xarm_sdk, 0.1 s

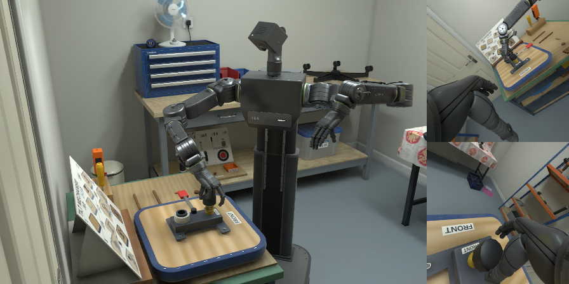R 601 -109 173, 1 -1 -100, 26 96 -1, 68, tips 4 -3 103, 20 77 105, 6 78 105, -8 34 55, -18 33 50. L 430 250 370, 0 0 -100, -71 70 0, 81, tips 13 10 103, 18 -89 104, 3 -90 105, -11 -90 102, -24 -88 86. Base. Camera 1794 304 890, -88 -30 -36, -32 95 -1
right.set_servo_cartesian([601.0, -109.1, 172.8, -179.5, 0.9, 164.8])
right.set_gripper_position(713)
right.move_thumb(4.5, -2.6, 102.7)
right.move_index(20.0, 77.4, 105.2)
right.move_middle(5.7, 77.8, 105.2)
right.move_ring(-8.3, 33.8, 55.5)
right.move_little(-18.1, 32.9, 50.3)
left.set_servo_cartesian([430.0, 250.3, 369.7, 179.8, 0.0, -134.6])
left.set_gripper_position(850)
left.move_thumb(12.6, 10.3, 103.3)
left.move_index(17.7, -89.1, 104.2)
left.move_middle(3.3, -89.6, 105.2)
left.move_ring(-10.5, -90.1, 102.1)
left.move_little(-23.6, -87.9, 85.7)
base.move(0.0, 0.0, 0.0)

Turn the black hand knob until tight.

right.set_servo_cartesian([578.9, -92.2, 172.7, -179.5, 0.8, 167.8])
right.set_gripper_position(740)
right.move_thumb(12.3, -4.4, 103.3)
right.move_index(19.9, 77.3, 105.3)
right.move_middle(5.7, 78.2, 105.1)
right.move_ring(-8.4, 33.7, 55.2)
right.move_little(-17.9, 33.1, 49.7)
left.set_servo_cartesian([430.1, 250.9, 369.5, 179.8, -0.1, -134.6])
base.move(0.1, 0.1, 0.0)
